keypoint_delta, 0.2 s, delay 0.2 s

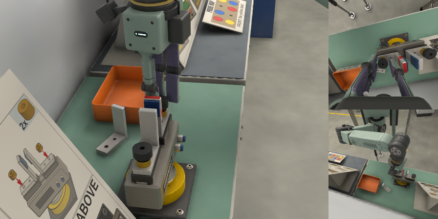R -25 388 609, 0 100 0, -40 0 -92, 32. Camera 523, -3 56 83, 100 5 0

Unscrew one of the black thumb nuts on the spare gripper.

R500500500529500466470500534
